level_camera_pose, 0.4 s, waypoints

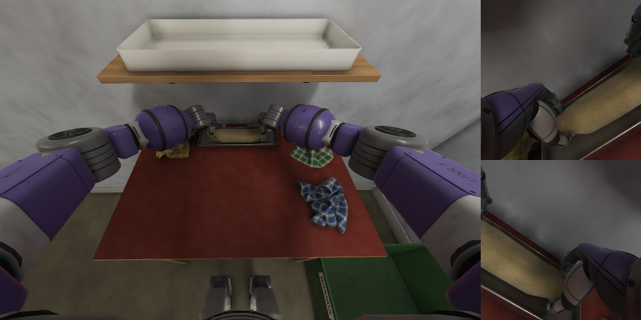R 99 524 536, 0 99 11, 0 -11 99, 65, tips 15 5 124, 21 85 125, 4 86 125, -13 86 121. L -124 523 532, 0 99 11, 0 11 -99, 41, tips 15 -18 124, 21 -74 125, 4 -73 125, -12 -68 121. Base. Head 0 54. Camera 568, 0 81 58, 100 0 0
R525631384500599511500489599065t500500500i500500500m500500500r500500500 L469631383500599511500511401041t500500500i500500500m500500500r500500500 B500500500 E500500

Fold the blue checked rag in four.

R525617380500598518500482598062t500502500 L469617379500598518500518402055t500508500i500490500m500490500r500484500
